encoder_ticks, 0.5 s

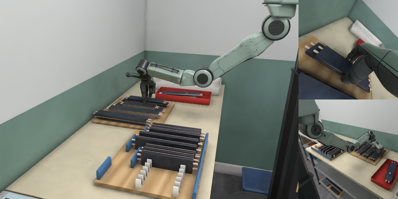R joints 8 43 57 -38 -97 83, 724 -221 867, -1 -1 -100, -12 -99 1, 58, tips 20 17 149, 30 94 150, 8 94 150, -13 49 80. Torso joints 631. Base. Camera 416 1432 1443, 16 -93 -33, -98 -18 2
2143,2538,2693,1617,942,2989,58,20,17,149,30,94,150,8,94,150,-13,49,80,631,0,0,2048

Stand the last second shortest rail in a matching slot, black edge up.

2144,2534,2712,1617,934,2975,40,21,38,146,30,84,149,7,84,148,-13,49,74,631,0,0,2048
